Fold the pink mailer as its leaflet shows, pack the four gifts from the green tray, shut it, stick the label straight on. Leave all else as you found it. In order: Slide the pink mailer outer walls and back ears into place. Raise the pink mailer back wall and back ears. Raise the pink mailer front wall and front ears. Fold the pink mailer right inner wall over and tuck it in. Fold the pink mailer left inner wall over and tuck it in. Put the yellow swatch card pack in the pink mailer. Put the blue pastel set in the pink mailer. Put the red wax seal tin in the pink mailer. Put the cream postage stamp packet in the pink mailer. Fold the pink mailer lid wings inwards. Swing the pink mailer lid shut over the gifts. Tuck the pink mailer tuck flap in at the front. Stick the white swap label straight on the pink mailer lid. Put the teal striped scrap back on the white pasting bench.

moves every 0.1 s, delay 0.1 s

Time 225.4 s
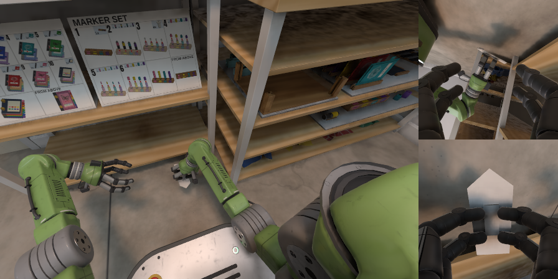C550 R466685345458591507415464461014t519489630i518519630m482520630r482490630e530630276 L418653326578559521458526587076t518546647i518454646m482454646r482546647e420609256 E481550

R483483481508483528500e516500479 L508516488500496478500e493523496
R483484481509483529500e512502483 L508516489500495479500e496523495
R484486482508483529500e506502491 L510515490500495479500e497520495
R484488483508483529500e503500498 L511514491500496479500e498519497
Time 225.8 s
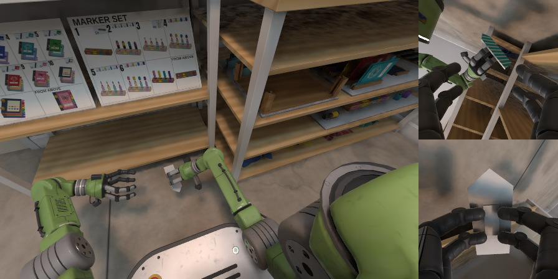C550 R458677337425566502448442437014t519489630i518519630m482520630r482490630e537631267 L422659322592530527463540584076t518546647i518454646m482454646r482546647e418616254 E481550

R484487484508484528500e501497501 L511511493500496481500e499517498
R484489484508484527500e499498503 L512509496500496483500e500515499
R484490486508484527500e497500508 L511505499500497486500e502512499
R485492487507484526500 L506502499500498492500
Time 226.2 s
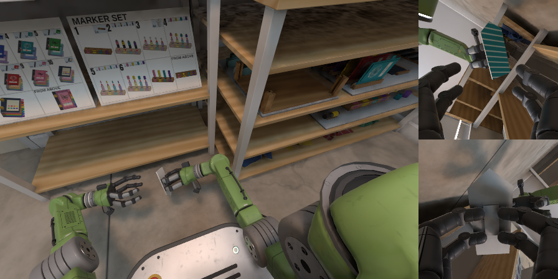C550 R450671329406533487489438422014t519489630i518519630m482520630r482490630e537630268 L427663319595504532470549582076t518546647i518454646m482454646r482546647e417623253 E481550

R485493488506485523500 L502501499
R484494489506488520500
R485496491504491516500
R491497495502495509500 L500499500
